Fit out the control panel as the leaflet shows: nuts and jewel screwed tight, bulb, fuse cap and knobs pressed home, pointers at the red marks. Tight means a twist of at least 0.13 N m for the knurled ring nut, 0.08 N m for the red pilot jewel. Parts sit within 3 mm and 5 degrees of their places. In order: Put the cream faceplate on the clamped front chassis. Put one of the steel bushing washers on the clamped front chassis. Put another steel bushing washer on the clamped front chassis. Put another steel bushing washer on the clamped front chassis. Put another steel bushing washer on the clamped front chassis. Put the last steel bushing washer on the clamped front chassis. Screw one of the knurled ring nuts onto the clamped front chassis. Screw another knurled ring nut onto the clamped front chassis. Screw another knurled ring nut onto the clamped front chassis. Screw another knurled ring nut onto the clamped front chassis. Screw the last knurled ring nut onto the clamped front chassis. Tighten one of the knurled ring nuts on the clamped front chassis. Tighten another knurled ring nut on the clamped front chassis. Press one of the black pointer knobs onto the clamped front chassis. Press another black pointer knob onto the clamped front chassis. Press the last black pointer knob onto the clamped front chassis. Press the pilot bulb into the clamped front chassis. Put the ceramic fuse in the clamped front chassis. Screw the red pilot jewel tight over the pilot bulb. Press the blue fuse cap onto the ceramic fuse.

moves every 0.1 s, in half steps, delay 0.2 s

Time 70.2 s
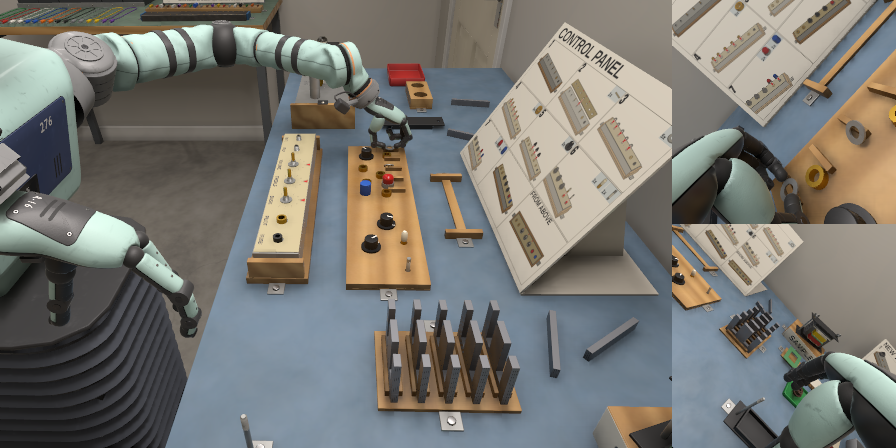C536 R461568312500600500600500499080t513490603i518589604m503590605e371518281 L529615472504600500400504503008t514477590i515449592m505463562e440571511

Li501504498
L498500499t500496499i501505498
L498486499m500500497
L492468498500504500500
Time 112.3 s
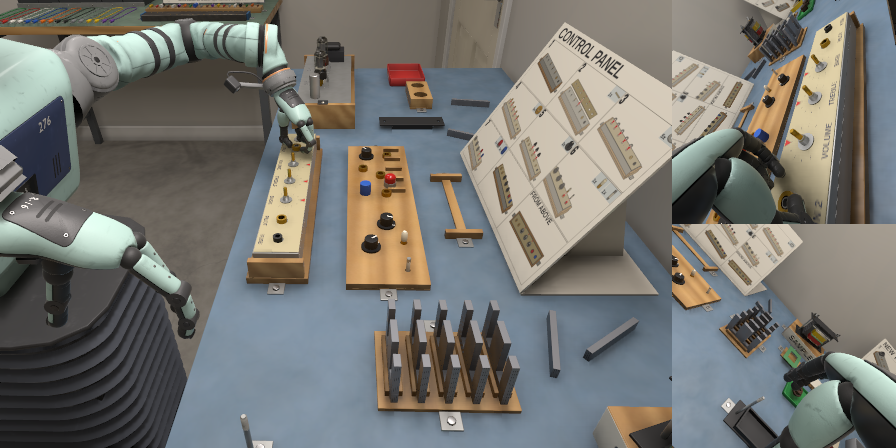C536 R461568311500600500600500499080t513490603i518589604m503590605e371518281 L483606454499600500427500569014t521480591i514444591m505463562e418572524

L457504506t493497499
L441498475t498499500
L467494463
L505494468i501507498
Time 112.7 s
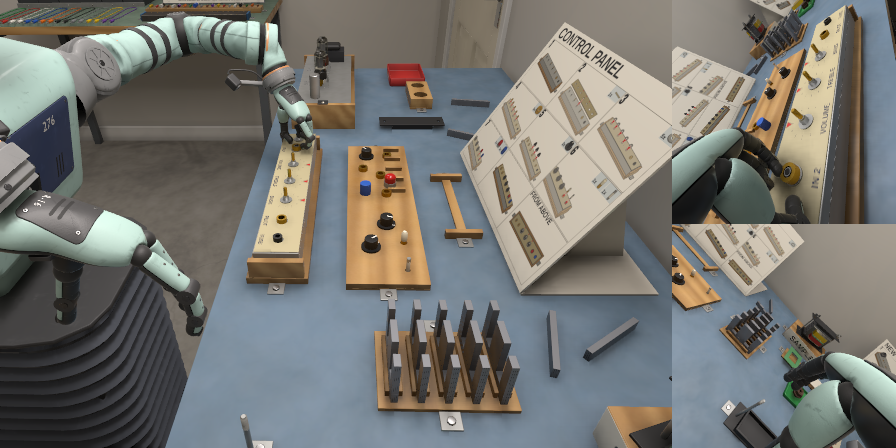C536 R462568312499600500600501499080t513490603i518589604m503590605e371518281 L480607459500600500427500568014t514478590i513439593m505463562e412569526

L542496497
L559498527498494499500i500501500
L525498536500460500500i500499500
L484500529500424500500i500499500e474466511
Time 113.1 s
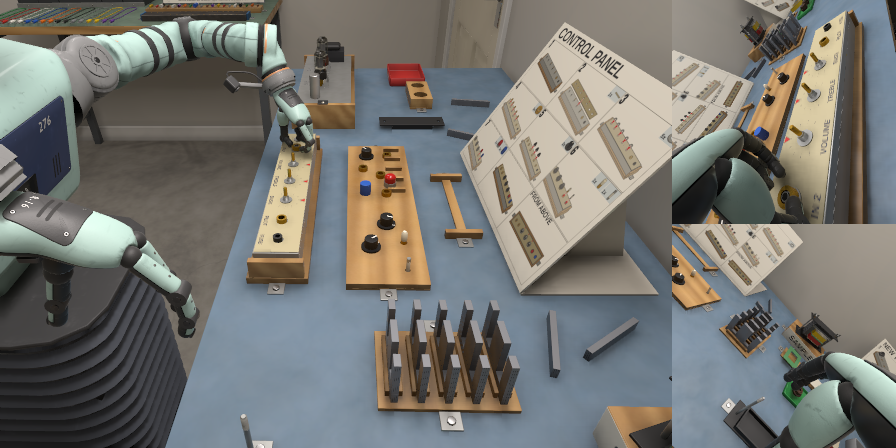C536 R461568311500600500600500499080t513490603i518589604m503590605e371518281 L483606455500600500427500568015t515481591i514444592m505463562e417571525

L470500504500408500500
L478500483500412500500
L492496485501446498500
L500498494501482498500
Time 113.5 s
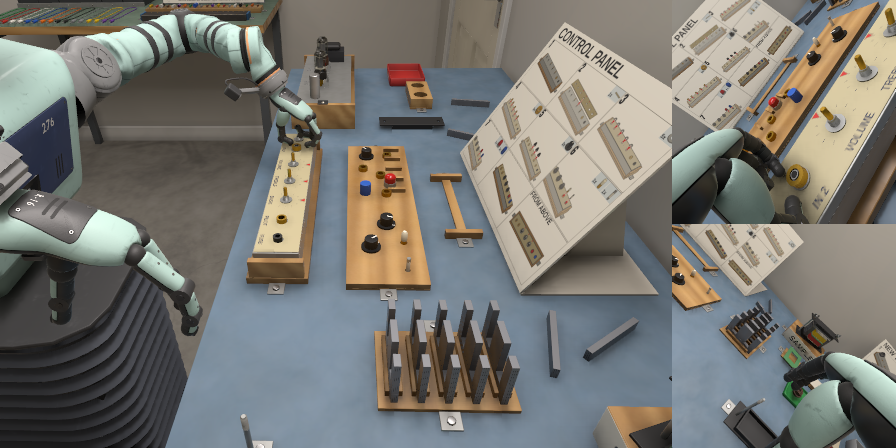C536 R461567312500600500600500499080t513490603i518589604m503590605e371518281 L482607459499600499402499519012t514478591i514443592m505463562e415567525

L498498499
hold
hold
hold
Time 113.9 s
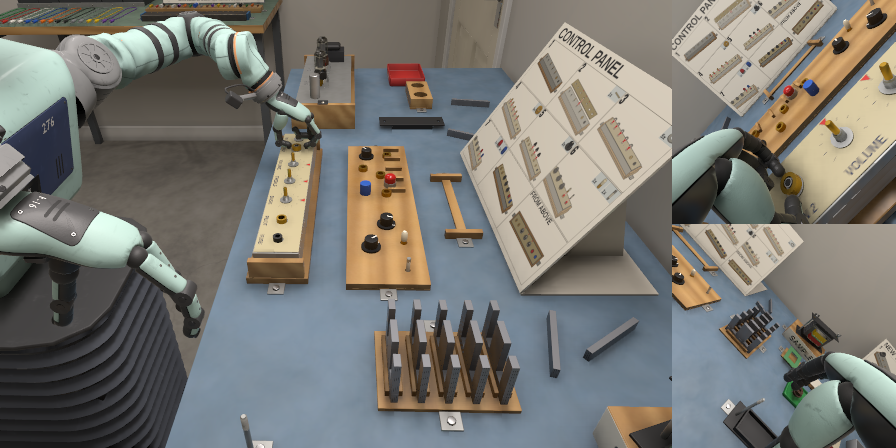C536 R462568312499600500600501499080t513490603i518589604m503590605e371518281 L482607458500600499400500503012t514478591i514443592m505463562e420568523

Lt501496500i501505500
hold
L498496499i500505500
Lt500498500i500505500
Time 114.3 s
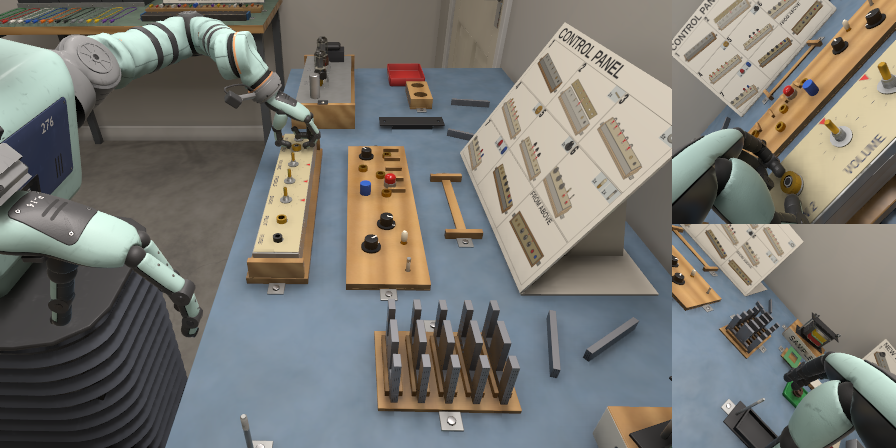C536 R462568312499600500600501499080t513490603i518589604m503590605e371518281 L481607458500600500400500503010t514476591i515445592m505463562e420568523

Lt499503500i500505500
Lt500500498i501503498
Lt501493496i502508495m500500498
L496498499t502486494i503513492m500500497
Lt502485493i503514491
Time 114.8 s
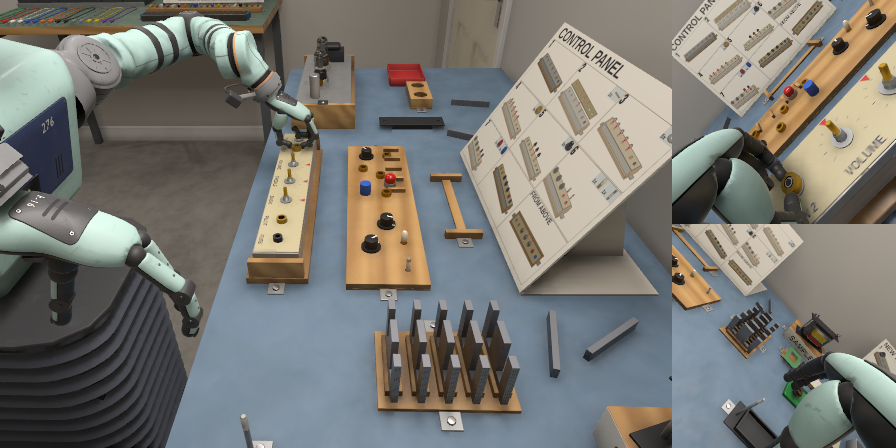C536 R462568312499600500600501499080t513490603i518589604m503590605e371518281 L482607457500600499400500503007t514476591i515449592m505463562e420568523

Lt502485492i503516490m500500497
Lt503484492
Lm500500497
hold
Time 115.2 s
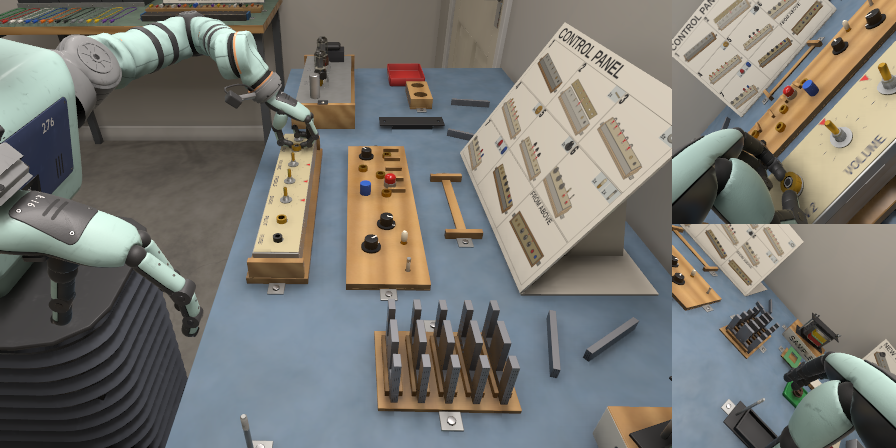C536 R462568312499600500600501499080t513490603i518589604m503590605e371518281 L482607457500600499400500503005t514473590i515449591m505463558e420568523

hold
L498498499500504500500m500500498
L498498499500510500500
L499498498501520498500
L499498498501530498500m500499498
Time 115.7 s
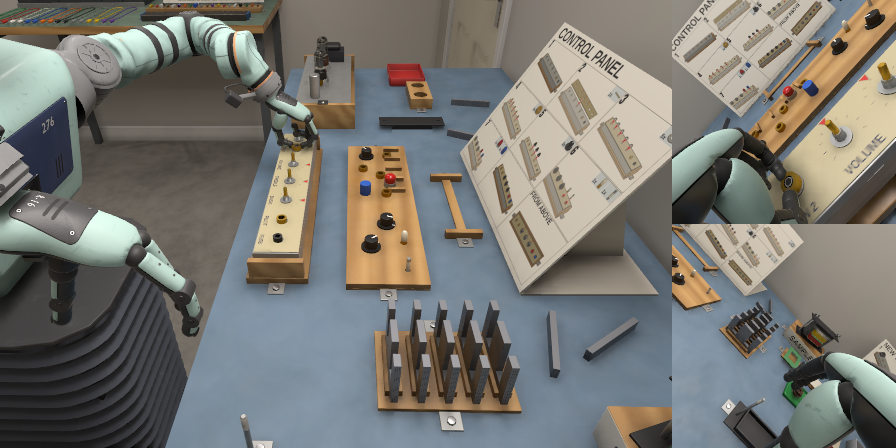C536 R462568312499600500600501499080t513490603i518589604m503590605e371518281 L482607458500600499400500504004t515473590i515449592m505463555e420568523

L497498497500534500500
L497498495500536500500
L497498495500538500500
L496498493500538500500
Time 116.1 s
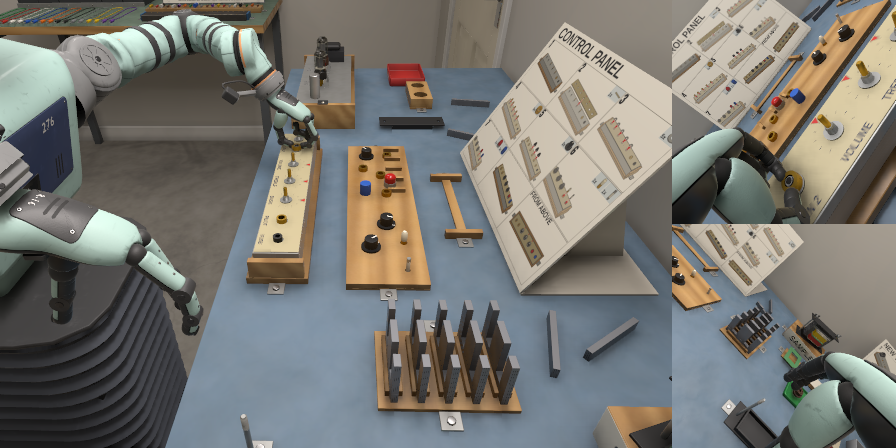C536 R462568312499600500600501499080t513490603i518589604m503590605e371518281 L482607458500600500403500524005t517473590i515449592m505462553e417567525

L496498493500538500500
L495498490500538500500t498485492
L493498490500536500500
L491496489500536500500
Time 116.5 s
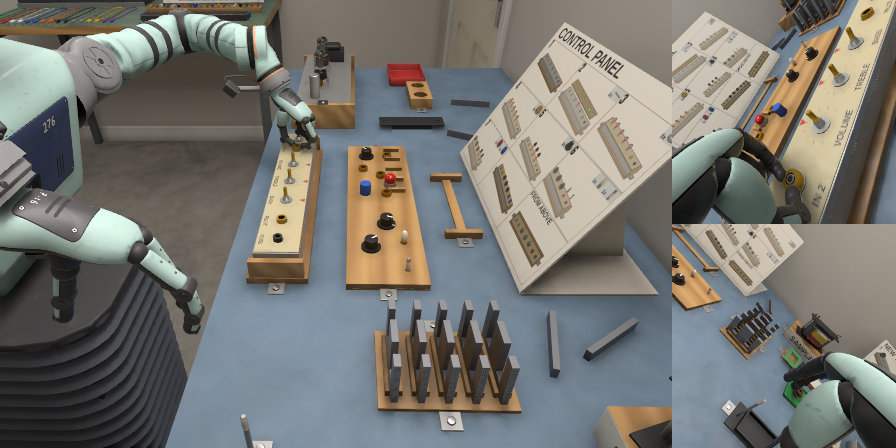C536 R462568312499600500600501499080t513490603i518589604m503590605e371518281 L482607458500600499413500550004t518472590i515449591m505462553e414567526

L491496489502538501500e509526496
L489498488502538501500
L487498486500538500500
L485498485500540500500
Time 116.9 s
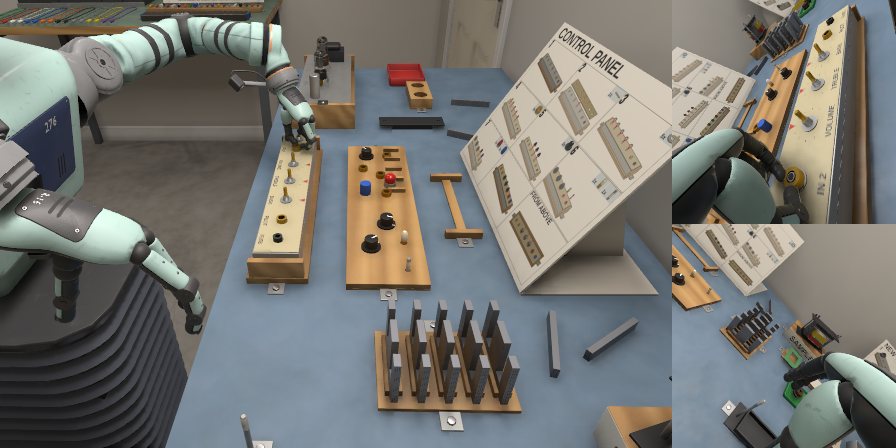C536 R462568312499600500600501499080t513490603i518589604m503590605e370518281 L483607458500600500430500571002t517471590i515450592m505462553e415570526

L483496487500532500500
L481496486500520500500
L480496488500514500500t503487493i504517490
L480496488500512500500t503487492
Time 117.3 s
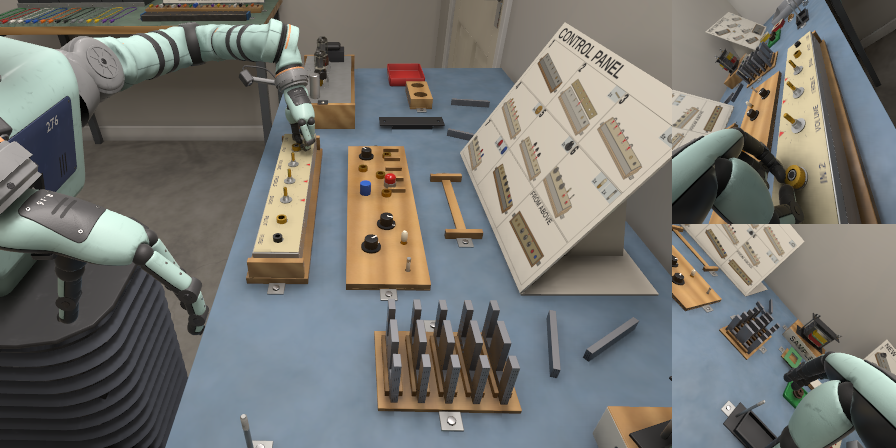C536 R463568312499600500600501499080t513490603i518589604m503590605e370518281 L484607458500600499450501587000t514468589i515451591m505462553e417574524

L480496488502510499500
Lt502486491i504518488
hold
hold
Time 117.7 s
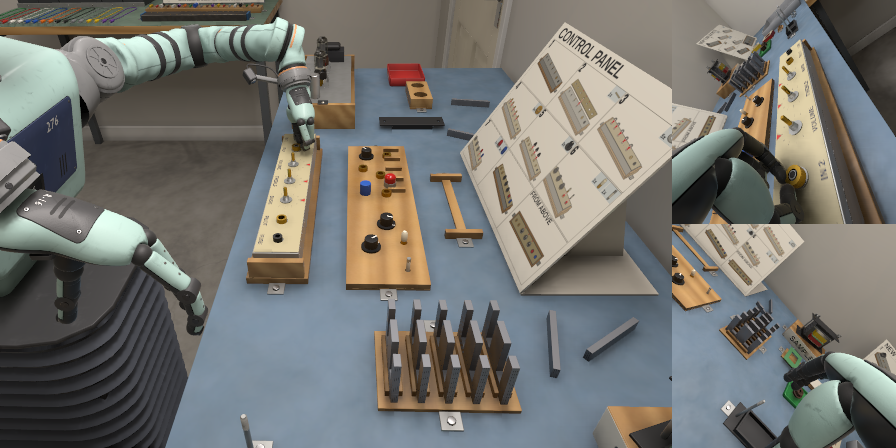C536 R462568312499600500600501499080t513490603i518589604m503590605e370518281 L484607458500600500457500590000t514468589i515451592m505462553e418575524

Lt503487492i504517490m500500501
L478496490t502495497i502508495m500501504
L478494490t501505501i500498498m500501507
L480490490t500508500i499494499m500499506
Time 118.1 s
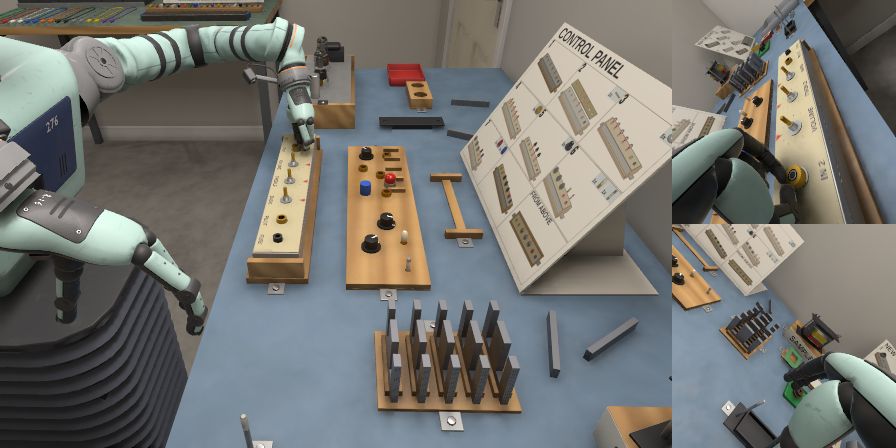C536 R462568312499600500600501499080t513490603i518589604m503590605e370518281 L484607458500600500457500590000t514468590i515451592m505462553e418575524

L480476488t500510501i499493499m500500506
L486464492t500506501m500501503
L498466499t500502501m500501502
L506474502i500501500m500500501
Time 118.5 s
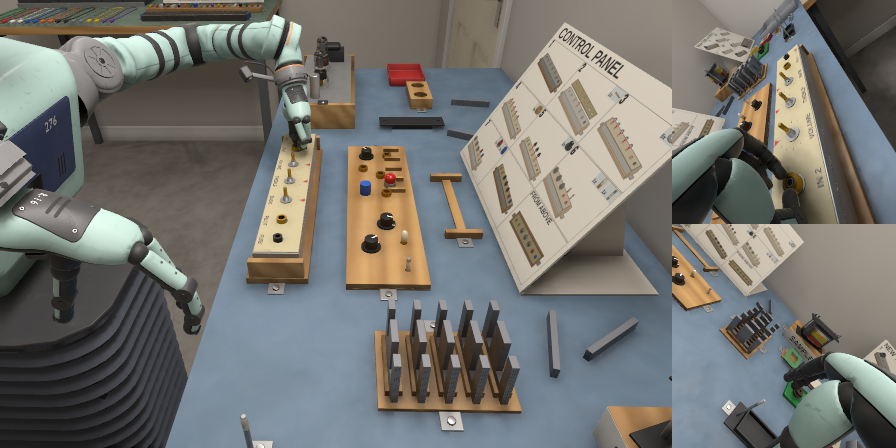C536 R461567312500600500600500499080t513490603i518589604m503590605e370518281 L482605457500600500458500591008t514474590i515446592m505463560e418573524

L504484501
hold
hold
hold
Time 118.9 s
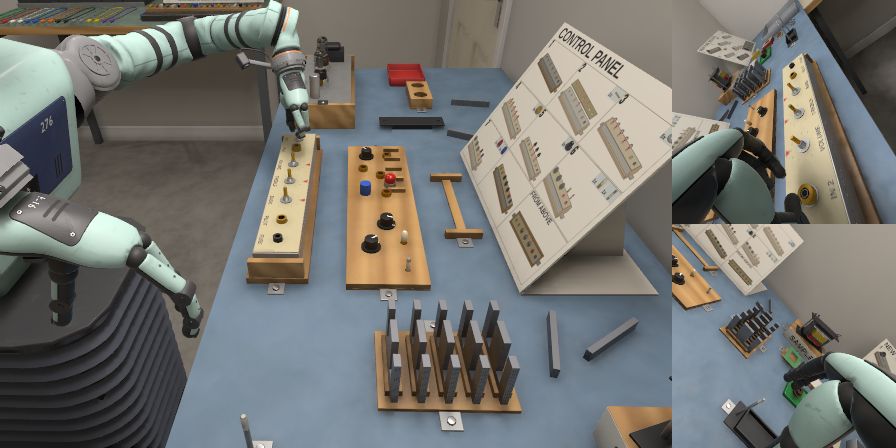C536 R462568312499600500600501499080t513490603i518589604m503590605e371518281 L482599456500600500458500591010t514476591i514445591m505464562e419571524

hold
hold
L500498500
L500498500
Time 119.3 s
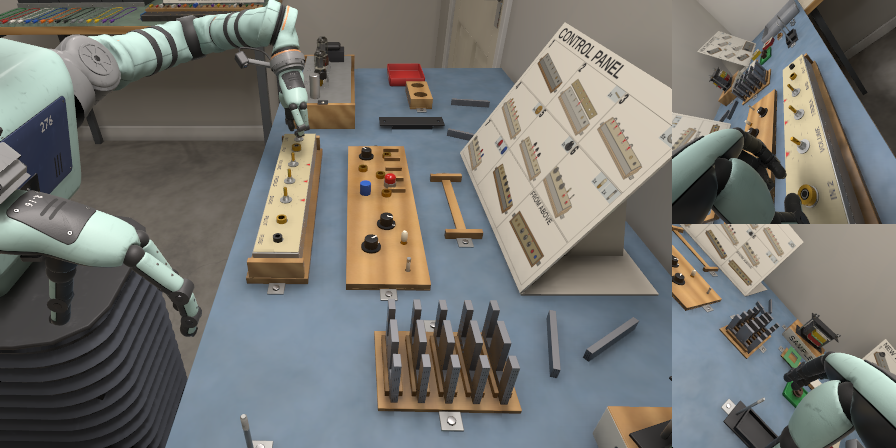C536 R461568312500600500600500499080t513490603i518589604m503590605e371518281 L481599456500600500458500591010t514476591i515445591m505463562e419571524

hold
hold
hold
hold
Le500476500
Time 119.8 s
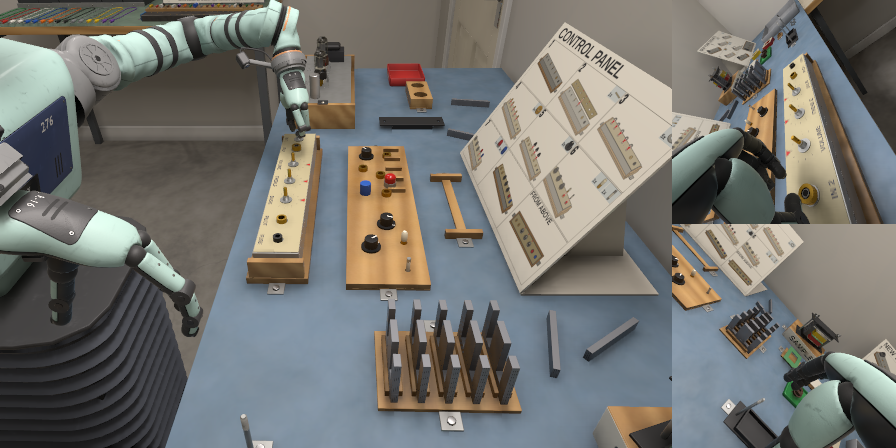C536 R462568312500600500600500499080t513490603i518589604m503590605e371518281 L482599456500600500458500591010t514476591i515445591m505463562e419571524

Le495450503
Le493446502
Le494450500
L498496499e499454496
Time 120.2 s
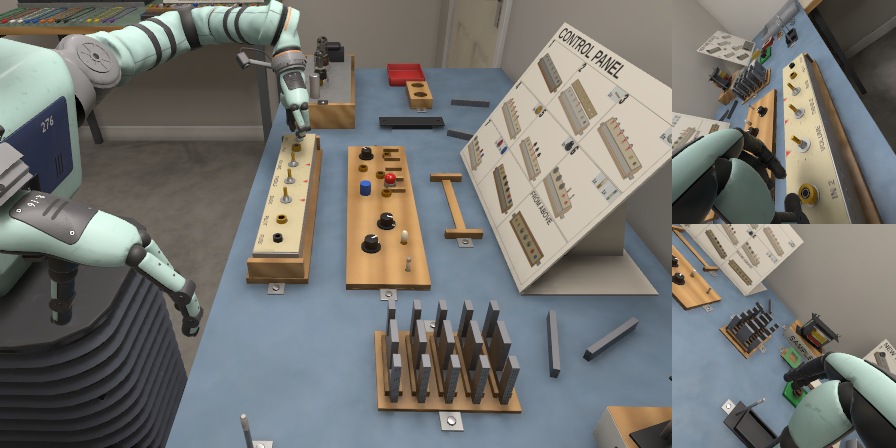C536 R462568312499600500600501499080t513490603i518589604m503590605e371518281 L482599456500600500458500591009t514476591i515445591m505463562e418565524

Re504496499 Le499460496
Le500466494
hold
hold
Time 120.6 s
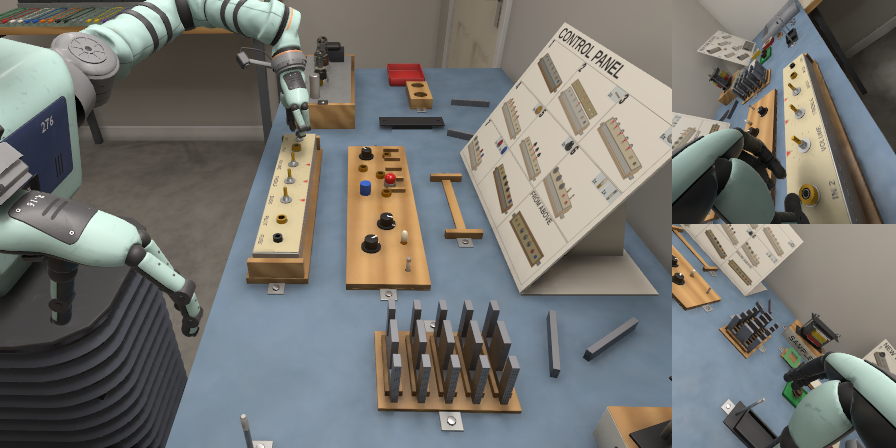C536 R462568312499600500600501499080t513490603i518589604m503590605e371518281 L482599456500600500458500591009t514476591i515445591m505463562e417554524

hold
hold
L515498498500504500500t499505499i499495500
L537500496500506500500
L560504492500510500500
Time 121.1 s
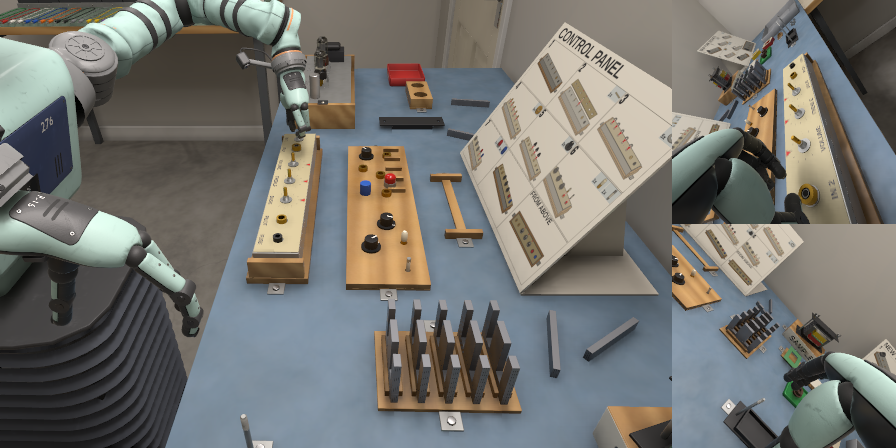C536 R462568312499600500600501499080t513490603i518589604m503590605e371517281 L482599456500600500458500591009t514476591i515445591m505463562e417552523

L580508490500514500500t500502500
L590512490500516500500i500499500
L590518490501516498500
L576534490501514498500
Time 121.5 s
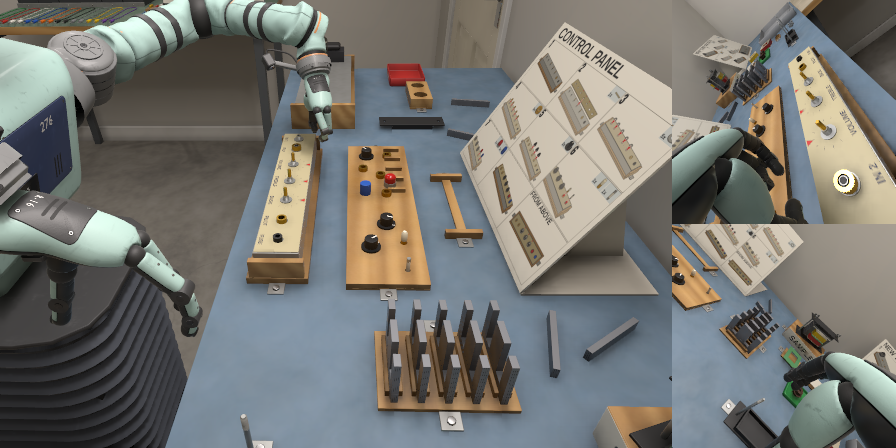C536 R462568312500600500600500499080t513490603i518589604m503590605e371517281 L495601455499600500466500594017t514481590i514440591m505463562e429559518

L559548492501510498500e551532454
L532546497
L511534499
L499516502501500496500
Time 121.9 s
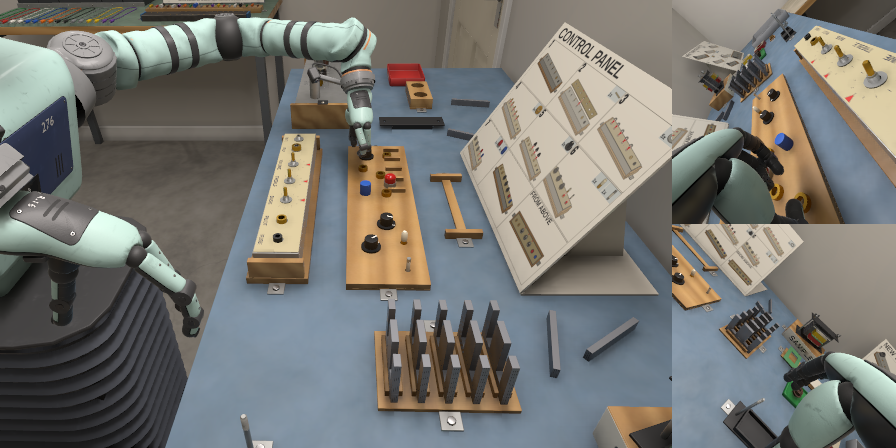C536 R462568312500600500600500499080t513490603i518589604m503590605e370518281 L512609453498600499476500597017t514481590i514440591m505463562e444567507

hold
hold
hold
L500508500t500498500i500503500
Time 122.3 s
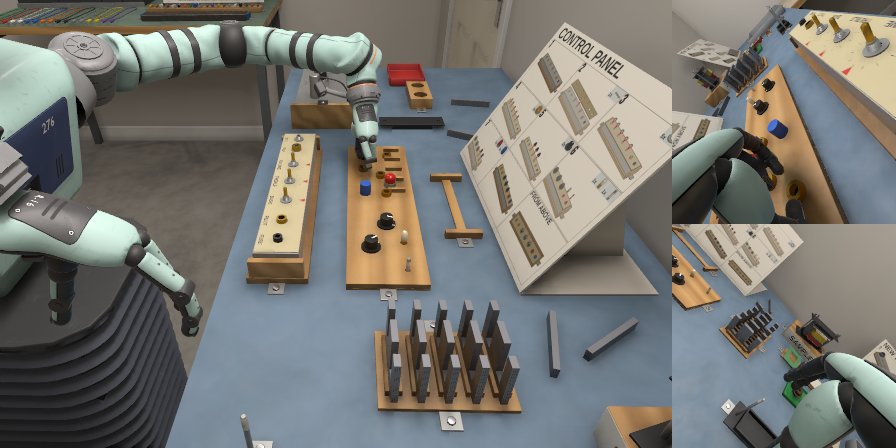C536 R462568312500600500600500499080t513490603i518589604m503590605e370518281 L514614453500600500477500597017t514481590i514440591m505463562e445569506

L500518500t501495500i501505500
L499516502
L498510501i501505500
L498504499i500505500
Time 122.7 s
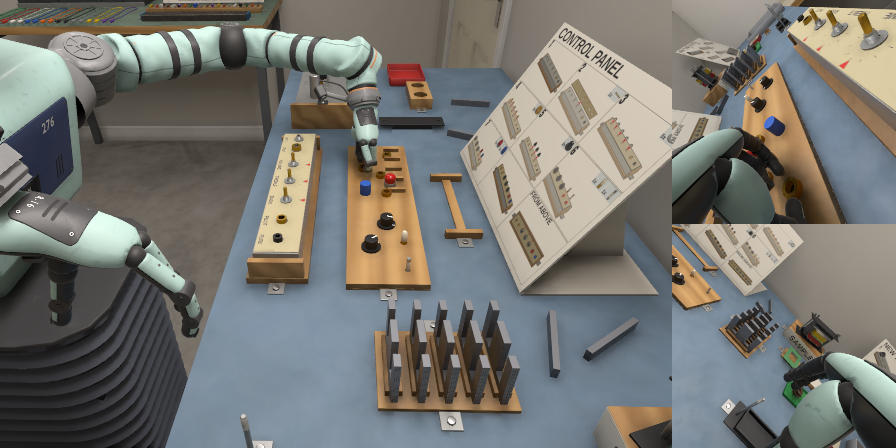C536 R462568312499600500600501499080t513490603i518589604m503590605e370518281 L514616453500600500477500597014t514480590i514442591m505463562e445571506

Lt500499500i500505500
Lt500498500i500504500
Lt500497500i500504500
Lt500500499i500501500
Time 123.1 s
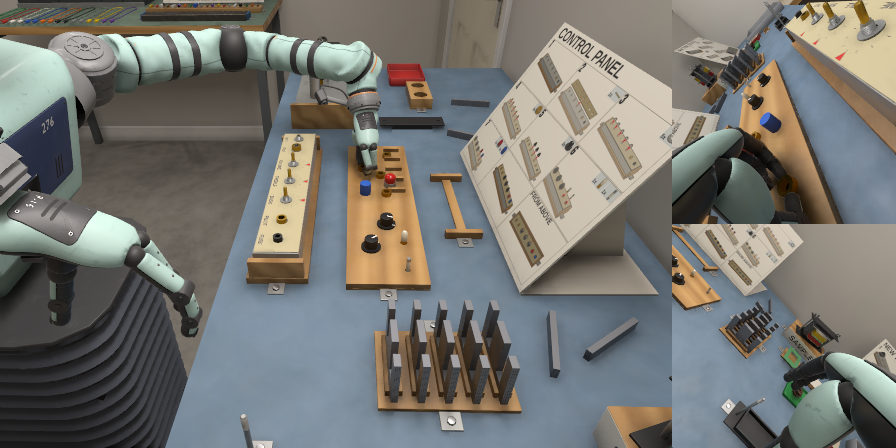C536 R461568312500600500600500499080t513490603i518589604m503590605e370518281 L514617453500600500477500597008t515476590i515448591m505463562e445572506

L498496501t500498499i500502499m500500498
L498484501t500496498i501504498m500500497
L496466499
L487446486t501495498i501505498m500500497
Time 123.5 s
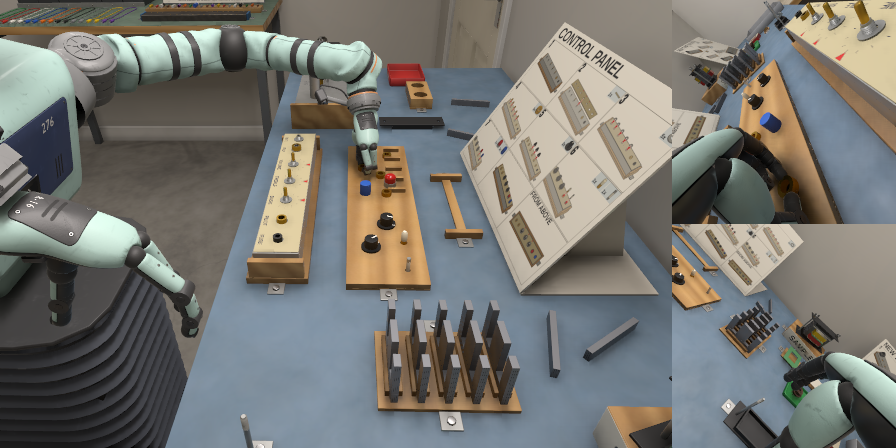C536 R462568312499600500600501499080t513490603i518589604m503590605e370518281 L514617453500600500477500597007t514476590i515449591m505463562e445572506

L473432471
L456434450500502500500m500500497
L443444430
L432464416m500500497
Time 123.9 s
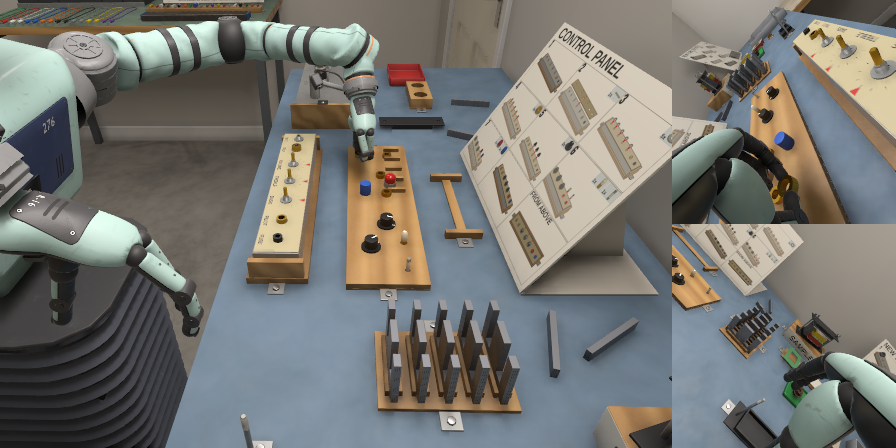C536 R462568312499600500600501499080t513490603i518589604m503590605e370518281 L512607450500600500477500597006t515475590i515449591m505463558e444566507

L424484408499502502500e504482495
L421494405
L424496408498504501500t500496499m500500498
L432498418
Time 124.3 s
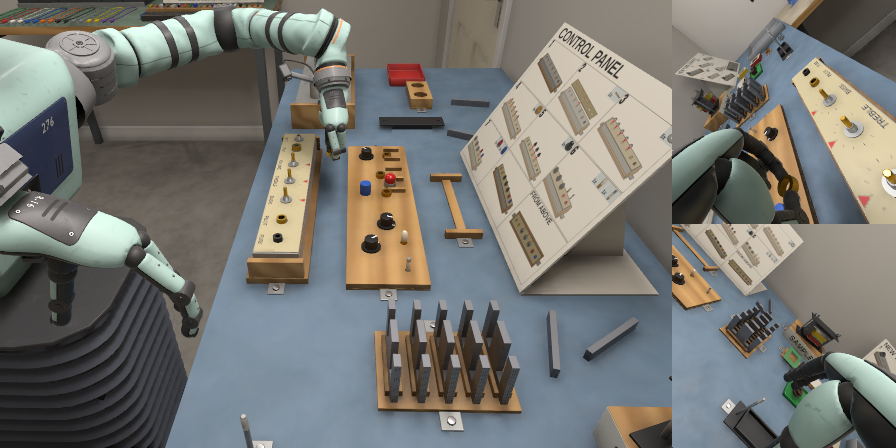C536 R462568312499600500600501499080t513490603i518589604m503590605e370518281 L497599432500600501478500597006t515474590i515449591m505463555e444561507

L444498434
L464500459
L481504480
L490502493
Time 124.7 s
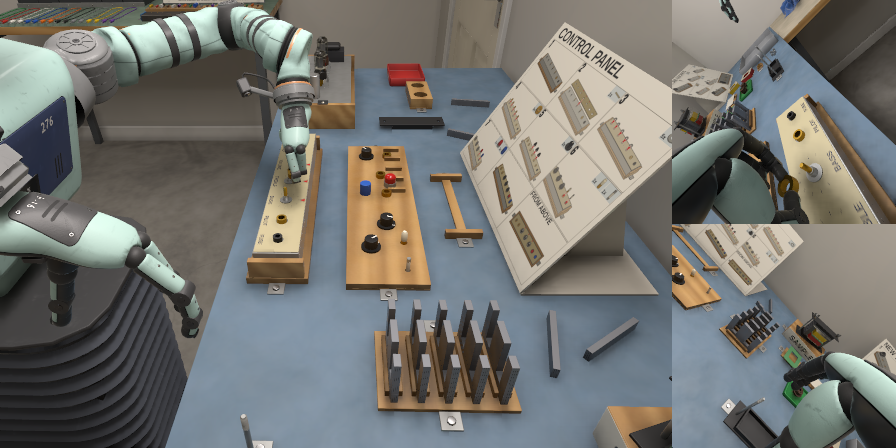C536 R462568312499600500600501499080t513490603i518589604m503590605e371517281 L483599414500600500479500598006t515475590i515450591m505463553e448559503

hold
hold
hold
hold
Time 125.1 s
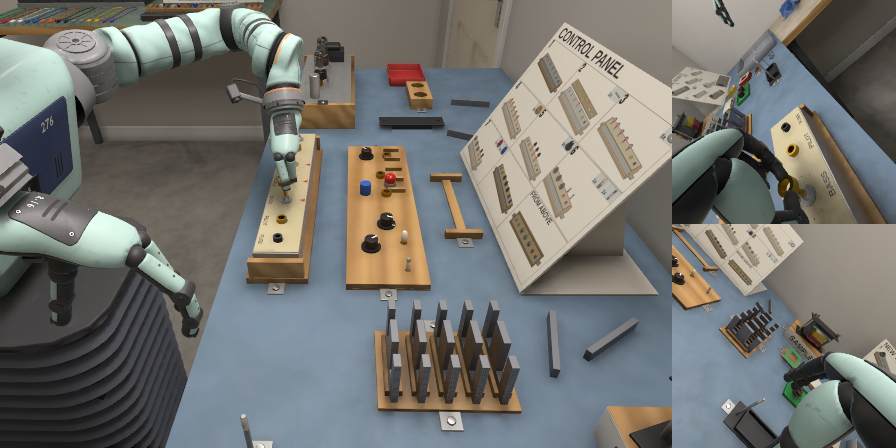C536 R462568312499600500600501499080t513490603i518589604m503590605e371517281 L480600411500600500479500598006t515475590i515450591m505463553e449560501

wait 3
L500500500
L501504498
L499512498
L498516499
L498514499
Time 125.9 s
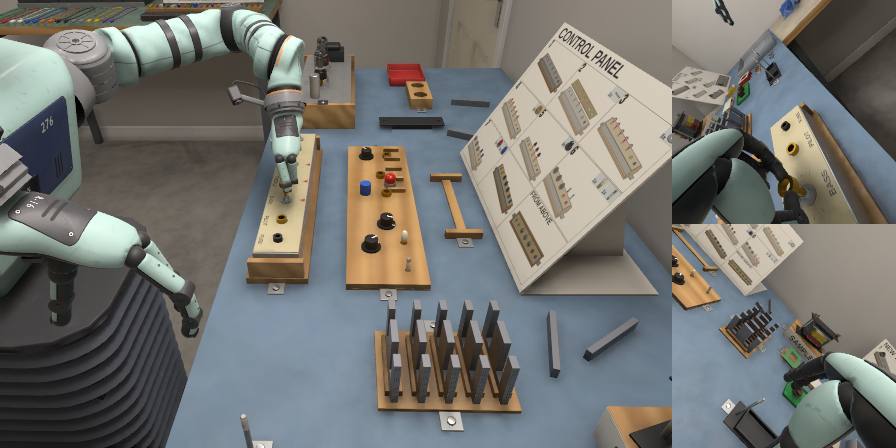C536 R462568312500600500600500499080t513490603i518589604m503590605e370517281 L481601411500600500479500598006t515475590i515450591m505463553e449560501

L498510501
L498508501
L498506501
L498504501
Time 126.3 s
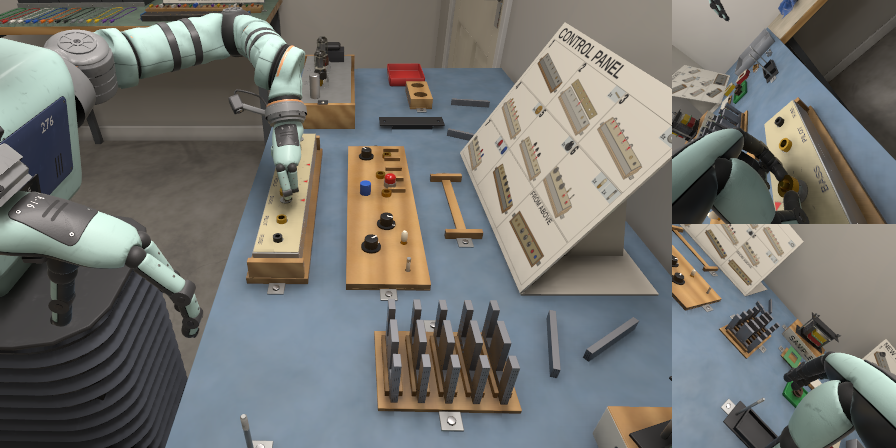C536 R462568312499600500600501499080t513490603i518589604m503590605e370517281 L481605411500600499479500598006t515475590i515450591m505463553e449562501

L498502499
hold
L498498501
hold
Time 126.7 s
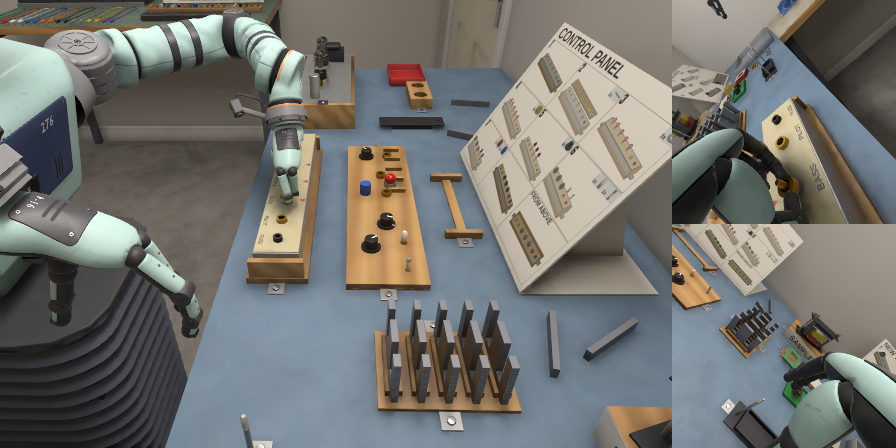C536 R462568312500600500600500499080t513490603i518589604m503590605e370517281 L481606411500600500479500598006t515475590i515450591m505463553e449563501

hold
L496498505500466500500t500497499i500503499
L497498510502434501500t500499500i500501500
L505498518501424498500t500501500i500499500
L515498527501426498500t500503500
L505498526498454499500t500504500i500499499
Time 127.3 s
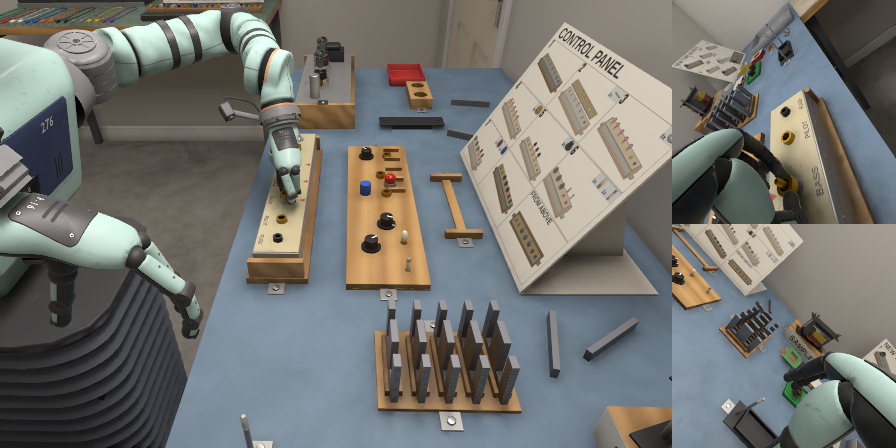C536 R462568311499600500600501499080t513490603i518589604m503590605e370517281 L481606411499600500456499590006t514474590i515448592m505463553e448560502

L487498517t500504500i500496499m500500501
L463496491t500502500i499496500m500500505
L450496465m500501506
L476498452m500500505
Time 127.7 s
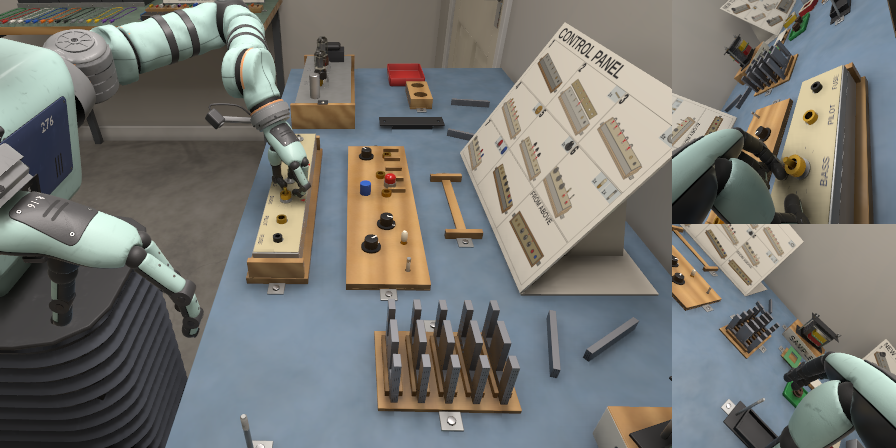C536 R462568312499600500600501499080t513490603i518589604m503590605e371518281 L481606416500600499428500569010t514478590i515446591m505463553e446557504

L514498458m500500502
L538502490i501504499m500499503
L550500529i500501500m500500503
L520500547t498498500
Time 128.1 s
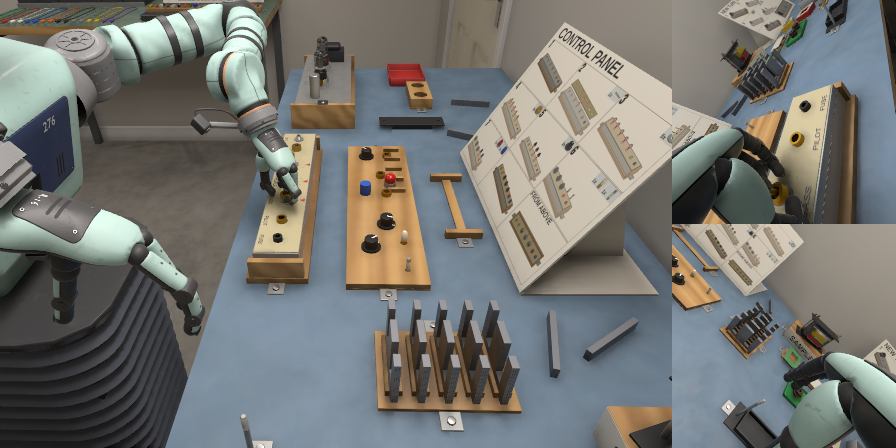C536 R461568312500600500600500499080t513490603i518589604m503590605e370517281 L479606408500600499428500569013t514479590i514443592m505464558e451557498

L484500543t495495499
L453498505
L445496468t499499500m500500501
L476496452502500501500i500501499
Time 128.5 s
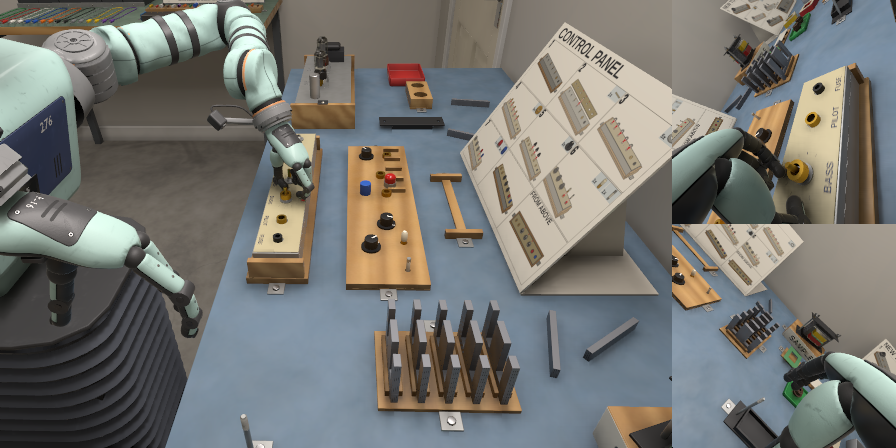C536 R462568312499600500600501499080t513490603i518589604m503590605e371518281 L482607416500600499428500569012t515479591i514444592m505464561e446558504

L514496458i501508498
L536502490
L550502529i500501500
L522500548
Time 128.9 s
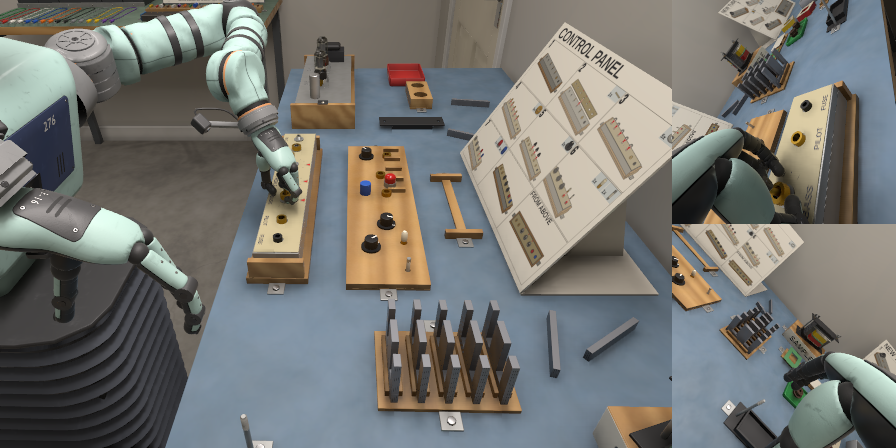C536 R461568312500600500600500499080t513490603i518589604m503590605e370517281 L479606409500600500427500569012t514478591i514443592m506464560e451557498

L482500541t496495498
L451498503t499498499
L445496468
L476496452
